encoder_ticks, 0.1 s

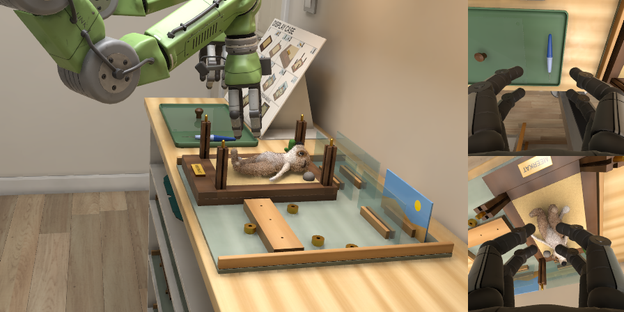R joints -31 -5 31 91 118 142 82, 445 -6 133, 15 -3 -99, 32 95 2, 28, tips 18 -22 146, 18 22 147, -18 22 146, -18 -22 147. L joints 16 -28 78 58 127 139 -159, 439 300 160, -1 -1 -100, 0 -100 1, 65, tips 19 41 147, 18 -40 147, -18 -40 147, -18 40 147. Torso joints 844. Base. Camera 145 -1015 455, 25 91 -34, 97 -24 7
1693,1995,2397,3080,3393,3667,2982,28,18,-22,146,18,22,147,-18,22,146,-18,-22,147,2231,1726,2941,2708,3492,3632,234,65,19,41,147,18,-40,147,-18,-40,147,-18,40,147,844,0,0,2048

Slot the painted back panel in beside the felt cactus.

1787,2029,2364,3051,3404,3663,3043,28,18,-22,146,18,23,146,-18,21,147,-18,-22,146,2230,1726,2941,2707,3491,3632,234,65,19,41,147,18,-41,147,-18,-41,147,-18,40,147,844,0,0,2048
